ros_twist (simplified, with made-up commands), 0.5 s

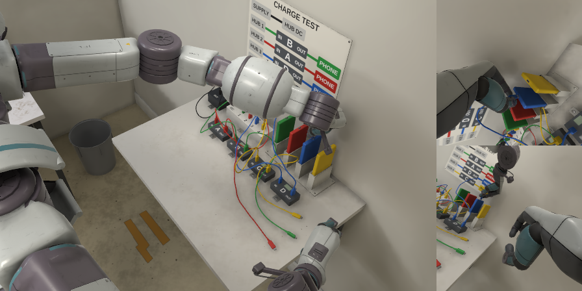R 606 -441 951, 56 15 -82, 79 20 58, 10, tips 24 37 133, 26 80 135, 9 54 93. L 846 -165 1005, 4 53 -85, -99 14 4, 0, tips 27 -45 153, 24 -72 155, 9 -54 83. Base. Camera 73 -696 1882, 41 55 -73, 80 -60 0

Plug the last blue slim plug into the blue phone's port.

right_twist: {linear: {x: 0.000, y: 0.000, z: 0.000}, angular: {x: 0.00, y: 0.00, z: 0.00}}
right_gripper: {position: 0.010}
right_thumb: {thumb_x: 0.000, thumb_y: 0.000, thumb_z: 0.000}
right_index: {index_x: 0.000, index_y: 0.000, index_z: 0.000}
right_middle: {middle_x: 0.000, middle_y: 0.000, middle_z: 0.000}
left_twist: {linear: {x: 0.010, y: -0.001, z: -0.005}, angular: {x: 0.00, y: 0.00, z: 0.15}}
left_gripper: {position: 0.000}
left_thumb: {thumb_x: 0.000, thumb_y: 0.000, thumb_z: 0.000}
left_index: {index_x: 0.000, index_y: 0.000, index_z: 0.000}
left_middle: {middle_x: 0.000, middle_y: 0.000, middle_z: 0.000}
cmd_vel: {linear: {x: 0.000, y: 0.000}, angular: {z: 0.000}}
